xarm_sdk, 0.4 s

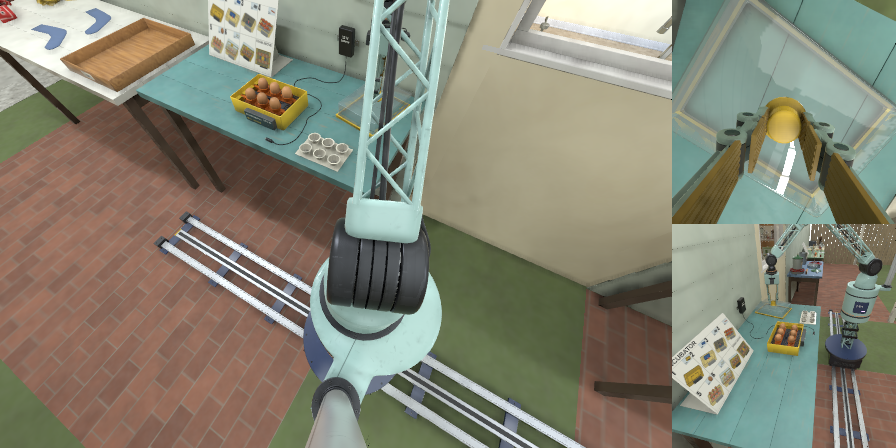R 364 -798 101, 0 0 -100, -27 96 0, 39. Base. Camera 13 153 736, 24 -43 -87, -87 -50 0
arm.set_servo_cartesian([363.9, -797.7, 100.8, 179.8, -0.1, -164.4])
arm.set_gripper_position(187)
base.move(0.0, 0.0, 0.0)

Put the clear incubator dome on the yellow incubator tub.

arm.set_servo_cartesian([365.7, -796.8, 117.8, 179.8, -0.1, -164.6])
arm.set_gripper_position(140)
